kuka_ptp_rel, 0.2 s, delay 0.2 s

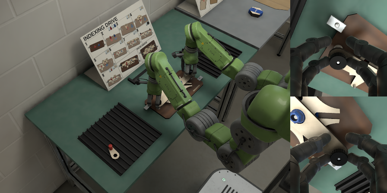R joints -4 1 63 52 114 156 158, 542 -167 55, 0 0 -100, 76 -65 0, 20, tips 18 -18 147, 18 18 147, -18 20 147, -18 -20 147. L joints -13 6 59 50 64 -153 -161, 547 89 55, 0 0 -100, 52 -85 0, 20, tips 19 18 147, 18 -18 147, -18 -20 147, -18 20 147. Torso joints 694. Base. Camera 27 742 1114, 42 -47 -78, -75 -66 0

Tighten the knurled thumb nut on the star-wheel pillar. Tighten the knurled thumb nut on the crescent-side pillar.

R: PTP_REL {A1 0.05, A2 0.38, A3 -0.32, A4 -0.14, A5 -0.07, A6 0.07, A7 0.46}
R: GRIP(33.4)
R: SET_thumb({thumb_x 0.0, thumb_y -8.5, thumb_z -0.2})
R: SET_index({index_x 0.0, index_y 8.6, index_z 0.3})
R: SET_middle({middle_x 0.0, middle_y 8.2, middle_z 0.3})
R: SET_ring({ring_x 0.0, ring_y -7.5, ring_z 0.3})
L: PTP_REL {A1 0.01, A2 0.38, A3 -0.48, A4 0.03, A5 -0.05, A6 0.07, A7 -0.63}
L: GRIP(32.9)
L: SET_thumb({thumb_x 0.0, thumb_y 9.0, thumb_z 0.0})
L: SET_index({index_x 0.0, index_y -7.7, index_z -0.1})
L: SET_middle({middle_x 0.0, middle_y -8.8, middle_z 1.1})
L: SET_ring({ring_x 0.0, ring_y 8.1, ring_z 1.0})
